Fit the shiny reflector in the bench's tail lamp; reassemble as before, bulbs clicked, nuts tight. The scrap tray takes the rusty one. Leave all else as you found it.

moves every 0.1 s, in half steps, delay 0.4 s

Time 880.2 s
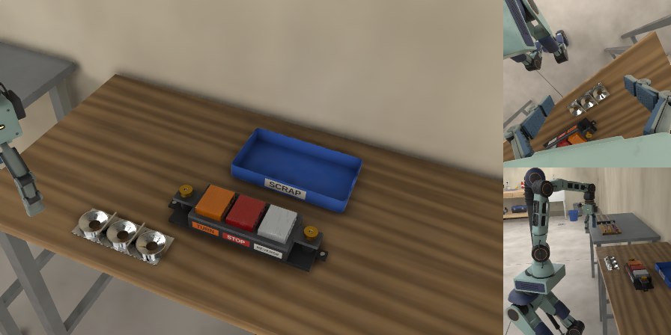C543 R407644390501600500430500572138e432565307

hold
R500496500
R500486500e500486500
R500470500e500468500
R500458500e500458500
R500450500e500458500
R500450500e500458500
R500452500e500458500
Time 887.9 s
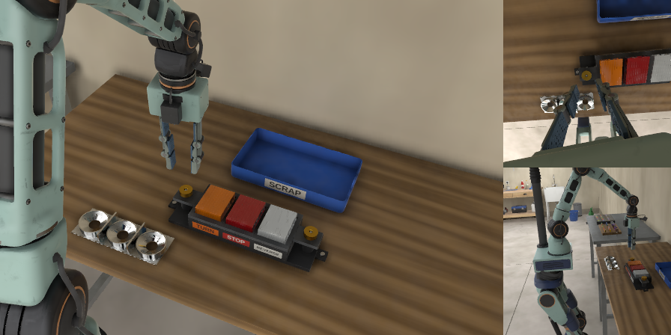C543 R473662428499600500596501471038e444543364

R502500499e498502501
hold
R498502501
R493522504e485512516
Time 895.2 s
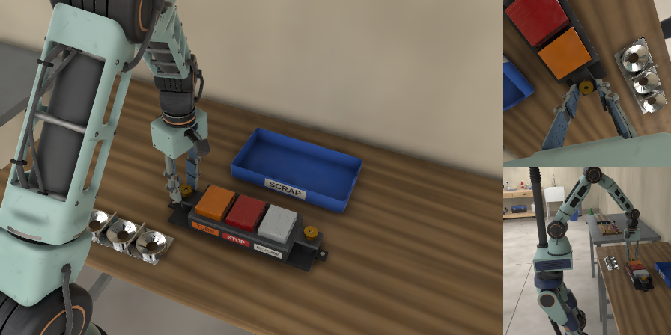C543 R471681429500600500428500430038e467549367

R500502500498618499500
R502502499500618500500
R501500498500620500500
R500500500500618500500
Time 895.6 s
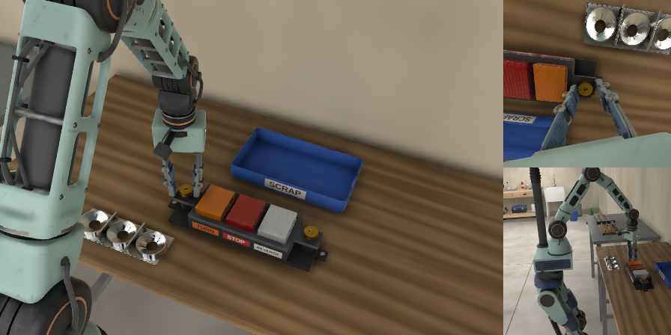C543 R471680429500600501403500524038e457548370

R500502500498620499500
R500500500500618500500
R502500501500620500500
R501500498500620500500
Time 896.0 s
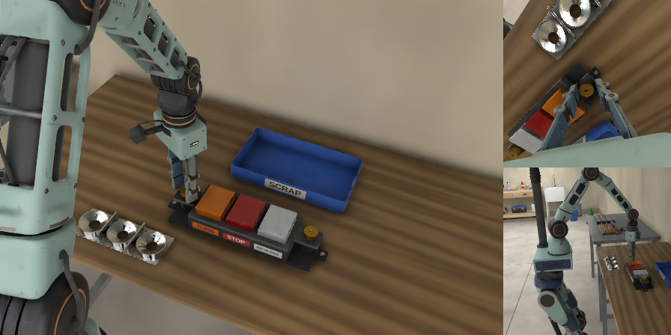C543 R471681429500600501447500585038e452548371

R501502498498620499500
R501500498498620499500
R502500501501620498500
R500500500501618498500
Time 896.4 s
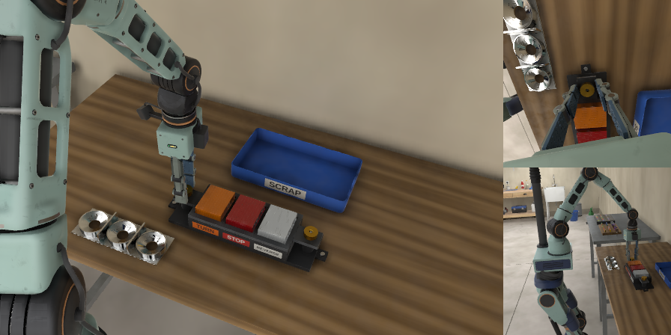C543 R471681429500600500544500590038e443550374

R500500500500620500500
R500500500500614500500
R500502500501598498500
R500502500501572498500
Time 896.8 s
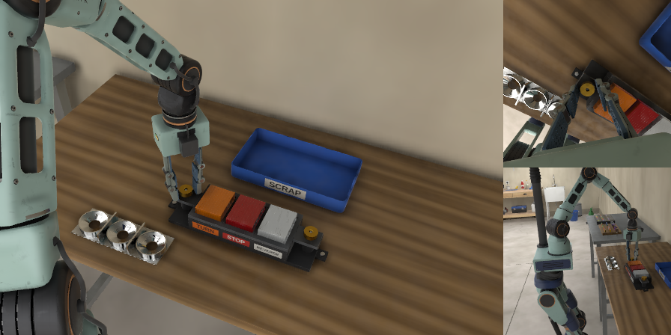C543 R471681429500600500594500534038e437551376

R501500498500534500500
hold
R500500500500500500500
hold
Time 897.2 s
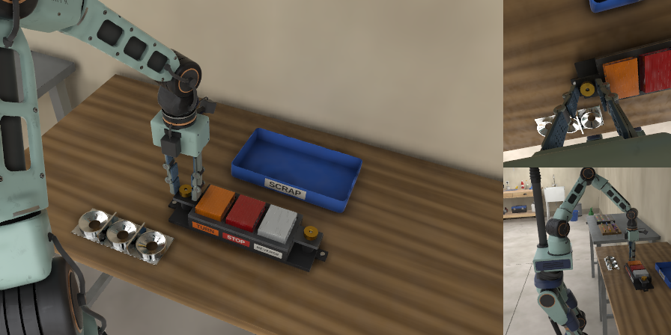C543 R471681429500600501588500453038e427555379

hold
R500500500500500500462
hold
hold
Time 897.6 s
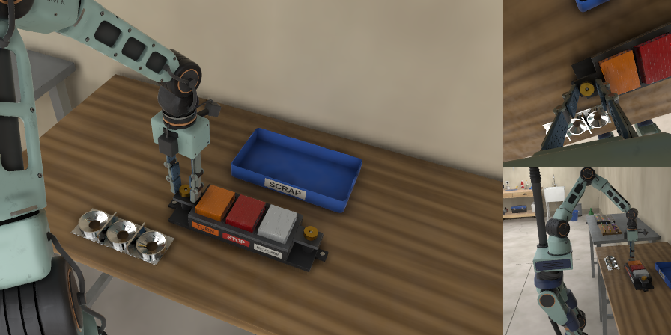C543 R471681429500600501586500449038e427555379

R500500500
hold
hold
R500500500500478500500
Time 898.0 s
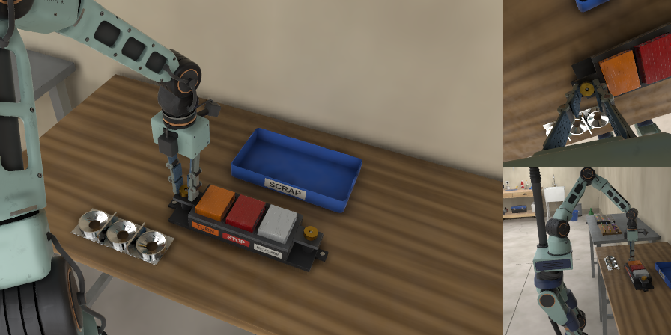C543 R471681429500600501586500449027e427555379

R500500500500434500500
R500500500498398499500
R500500500498388501500
R500500500499384502500
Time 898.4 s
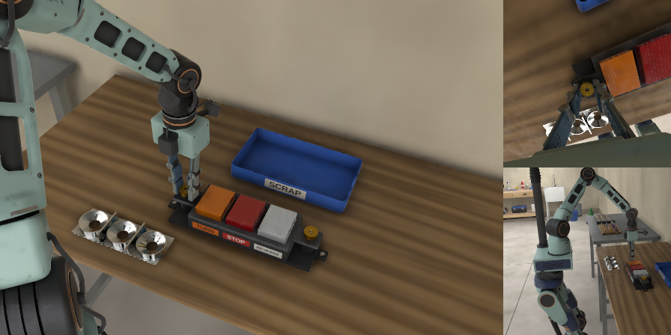C543 R471681429500600501587500451026e427555379

R500500500499386502500
R498500499499384502500
R498500499499384502500
R498500499499384502500
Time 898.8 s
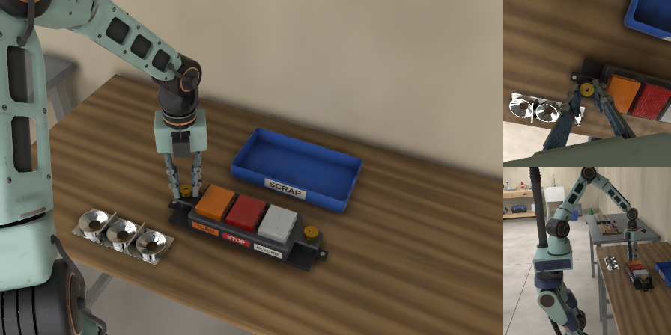C543 R471681429500600500595500532026e435552377

R498500499499386502500
R498500499499384502500
R498500499499386502500
R498500499499386502500
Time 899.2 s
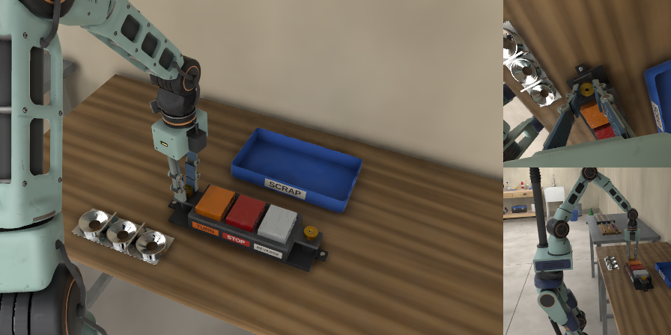C543 R472681429501600500538500592026e443550374

R498500499499384502500
R498500499498384501500
R498500499498384501500
R498500499499386502500
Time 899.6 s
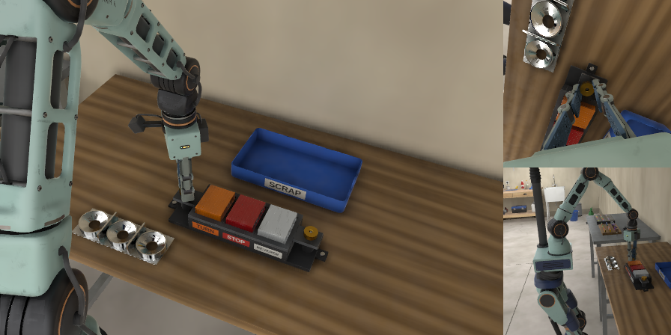C543 R472681429501600501455500589026e450549372

R499500498499388502500
R499500498500386500500
R499500498500384500500
R499500498499384502500
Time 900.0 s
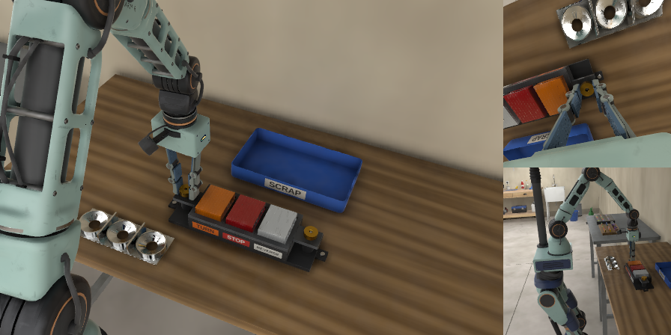C543 R472681429501600500406500533026e456548370

R498500499499386502500
R500500500502386501500
R500500500502386501500
R500500500502388501500
